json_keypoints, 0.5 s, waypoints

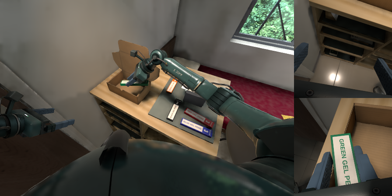R 572 -16 134, 20 68 -71, 96 -29 0, 36. L 409 279 144, 56 -43 -71, -61 -79 0, 110. Base. Head -12 50. Camera 104 -16 541, 63 -13 -77, -21 -98 0
{"right": {"points": [548.0, -97.7, 218.4, 545.0, -8.1, 133.9, 599.1, -24.3, 133.6]}, "left": {"points": [341.8, 330.5, 228.7, 368.9, 227.2, 143.8, 448.6, 329.8, 143.7]}, "base": [0.0, 0.0, 0.000], "head": [-0.208, 0.874]}

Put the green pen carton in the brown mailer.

{"right": {"points": [598.4, -52.6, 205.2, 636.5, 27.8, 120.4, 675.4, -7.9, 120.5]}, "left": {"points": [341.6, 330.7, 228.6, 368.6, 227.1, 143.9, 448.5, 329.7, 143.7]}, "base": [-0.1, 0.1, 0.000]}
